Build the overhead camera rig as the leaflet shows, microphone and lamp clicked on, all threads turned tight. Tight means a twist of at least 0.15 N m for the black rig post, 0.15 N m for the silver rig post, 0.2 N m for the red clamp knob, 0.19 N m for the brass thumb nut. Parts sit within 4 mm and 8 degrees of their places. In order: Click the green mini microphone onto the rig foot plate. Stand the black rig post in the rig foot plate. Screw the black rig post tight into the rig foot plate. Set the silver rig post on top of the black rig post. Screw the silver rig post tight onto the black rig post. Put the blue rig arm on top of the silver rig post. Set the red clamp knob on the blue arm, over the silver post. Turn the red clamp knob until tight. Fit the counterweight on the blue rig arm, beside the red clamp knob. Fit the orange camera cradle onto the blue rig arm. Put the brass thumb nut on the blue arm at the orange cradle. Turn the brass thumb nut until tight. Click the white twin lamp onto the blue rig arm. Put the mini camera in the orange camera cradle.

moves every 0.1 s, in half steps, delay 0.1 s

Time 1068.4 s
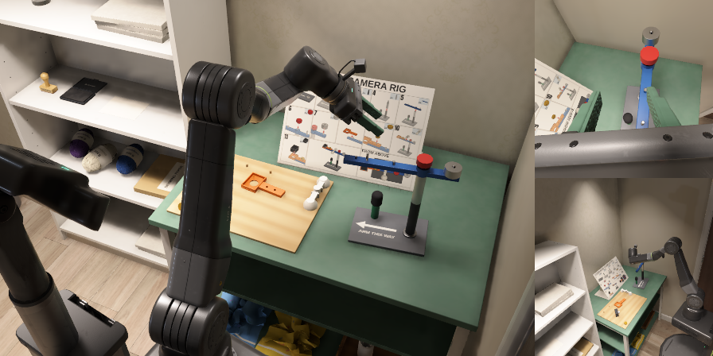C542 R555705519575566494490501400057e472633447

R408534541499514503500
R410538540501514502500
R411544539501514502500
R413552538499514503500
R417560536500514504500
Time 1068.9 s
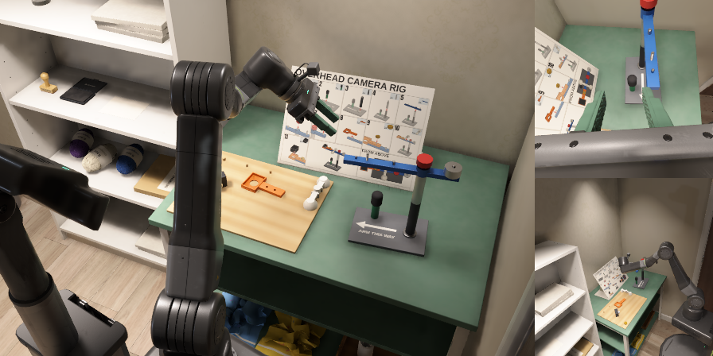C542 R528717531572567483476501403046e462641462

R422564533502514503500
R427570530501514502500
R431576529501514502500
R435580527501514502500
R440584524501514502500
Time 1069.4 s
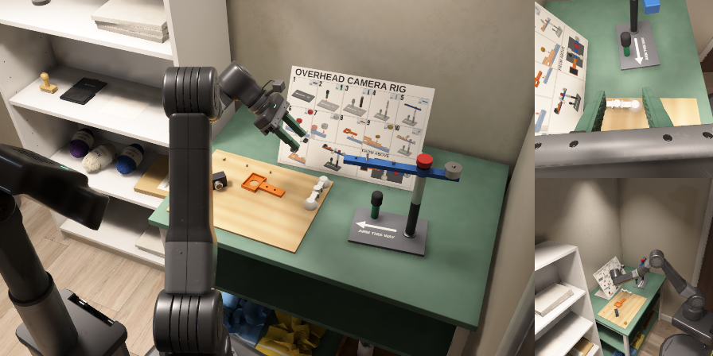C542 R508737540568569474463501407046e455653477

R445590521499514503500
R451592520500514504500
R455590518502514503500
R462586514501512502500
R469572511501510502500
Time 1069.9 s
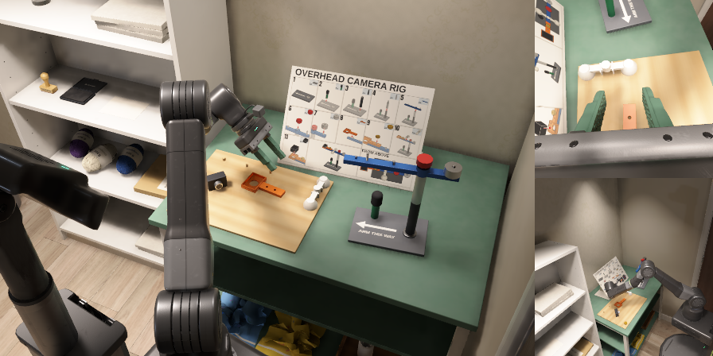C542 R496759546563570466452500412046e450667488

R479556508501508502500
R488534503501506502500
R493518500
R497506499
hold
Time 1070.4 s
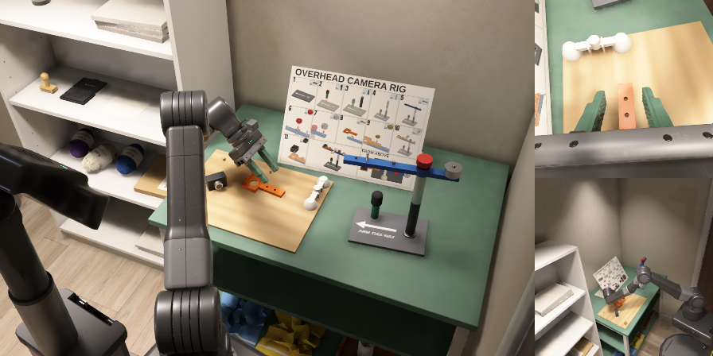C542 R492771548561570463448500415046e447677495

hold
R501498497
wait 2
R502496496
hold
R502498496
hold
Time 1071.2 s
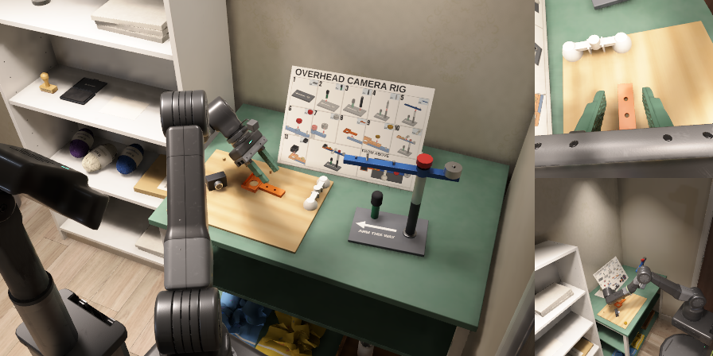C542 R492771547560571463448500415046e447677495

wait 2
R501508497
R501520497
R501532497
R499540498500502500500
R498540497
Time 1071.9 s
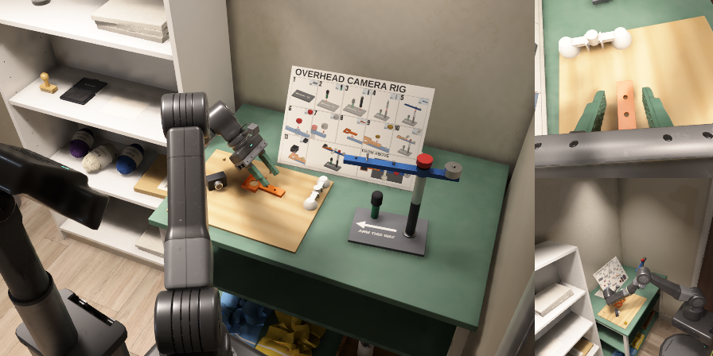C542 R492775547560571463448500415046e447679496

R501532497
R501520497
R501512497
hold
hold
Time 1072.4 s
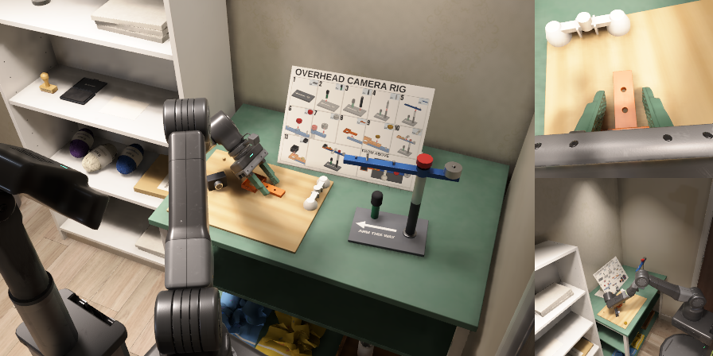C542 R492783547560570462447500415046e447684498

R501498497500500500460
R501498497500500500460
R499498498501500502460
hold
R502498499500500500460
R502498499500500500475
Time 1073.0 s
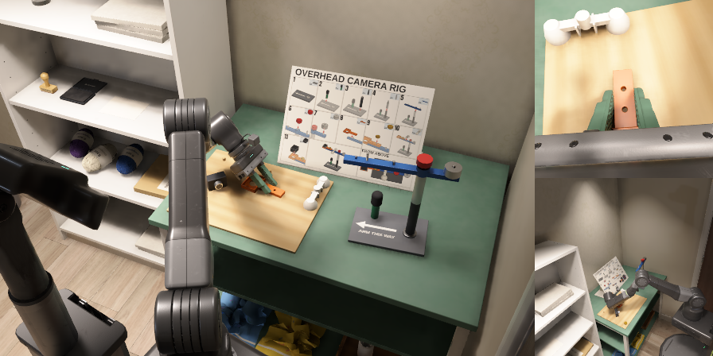C542 R492783547560571462447500415025e447684498

hold
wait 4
R501492497
R501484497
R509470499
R518456503502498499500
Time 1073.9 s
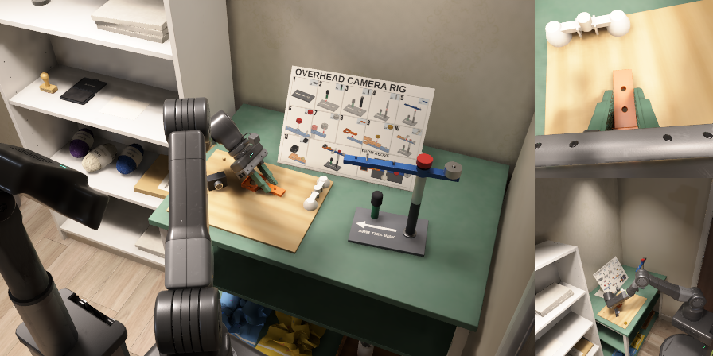C542 R492782547560571462447500415025e447684498

R533442508500496500500
R545434508500494500500
R558428507500494500500
R567426502500492500500
R570424496500492500500
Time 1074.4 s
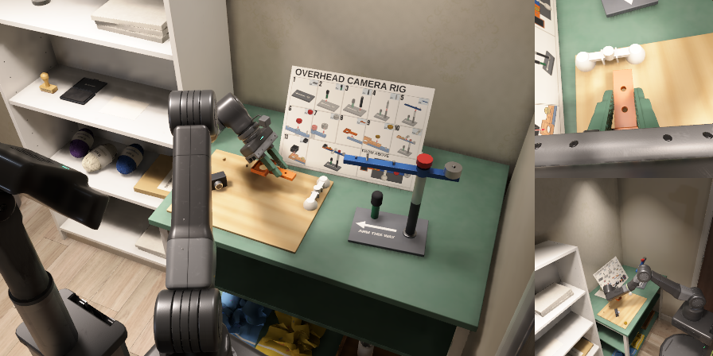C542 R504765550561571465451500413025e455674493

R568422489499490498500
R567422483499490498500
R564422478500492500500
R562424472500492500500
R562424467500492500500
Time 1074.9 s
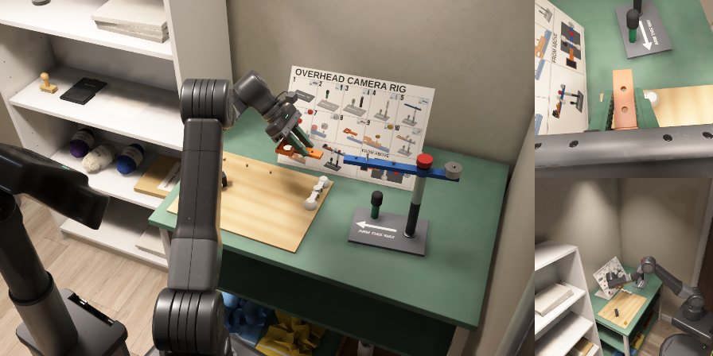C542 R520746547564571470458499409025e462664486

R561424461500492500500
R558426453500492500500
R555430448500492500500
R552436443500492500500
R545446438500492500500
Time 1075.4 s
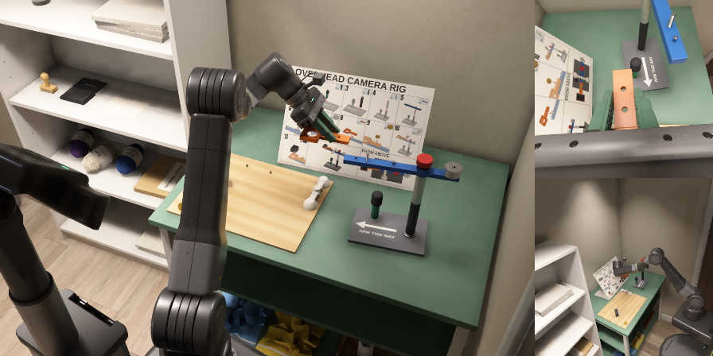C542 R538725535566571475466499406025e469647469

R536456436499492498500
R527468444499494498500
R520478455500496500500
R512488469
R506494483
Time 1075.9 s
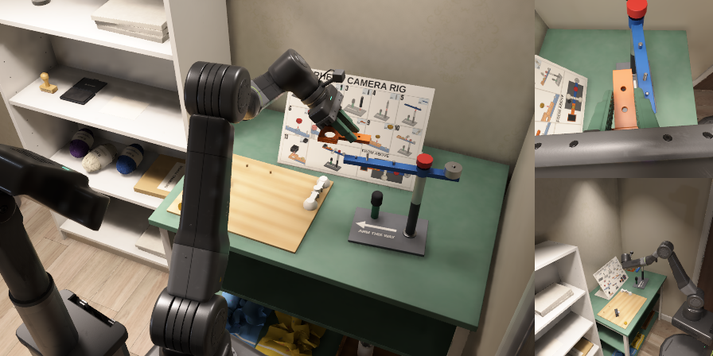C542 R545717522567571479471499404025e470639458

R502498492
hold
hold
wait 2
R501498490
R505498481502498499500
